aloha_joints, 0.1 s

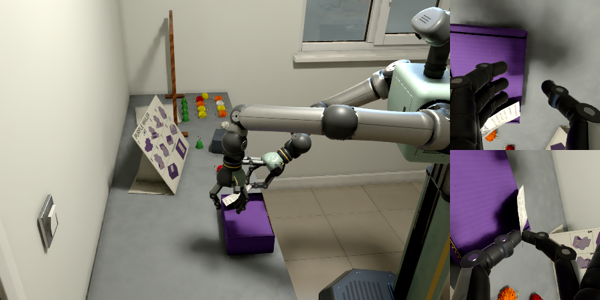R joints 53 16 -70 99 -26 -64 104, 638 106 149, 76 31 -57, 63 -12 77, 0, tips 0 -13 143, 23 99 132, 0 2 144, -23 98 133. L joints 103 21 -119 52 -75 21 -47, 700 271 166, 6 2 -100, 98 20 6, 43, tips 0 31 145, 23 -30 147, 0 -29 146, -23 -30 146. Torso joints 740. Base. Camera 626 1352 981, 7 -87 -49, -100 -9 1
[1.794, 0.370, -2.074, 0.915, -1.310, 0.371, -0.817, 0.34, 0.000, 0.031, 0.145, 0.023, -0.030, 0.147, 0.000, -0.029, 0.146, -0.023, -0.030, 0.146, 0.926, 0.281, -1.228, 1.736, -0.452, -1.124, 1.821, 0.00, 0.000, -0.013, 0.143, 0.023, 0.099, 0.132, 0.000, 0.002, 0.144, -0.023, 0.098, 0.133, 0.740, 0.000, 0.000, 0.000]

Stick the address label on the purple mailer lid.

[1.802, 0.380, -2.072, 0.927, -1.313, 0.366, -0.816, 0.34, 0.000, 0.031, 0.145, 0.023, -0.030, 0.147, 0.000, -0.029, 0.147, -0.023, -0.030, 0.146, 0.932, 0.273, -1.235, 1.736, -0.446, -1.137, 1.815, 0.00, 0.000, -0.007, 0.141, 0.023, 0.093, 0.137, 0.000, -0.004, 0.140, -0.023, 0.092, 0.138, 0.740, 0.000, 0.000, 0.000]
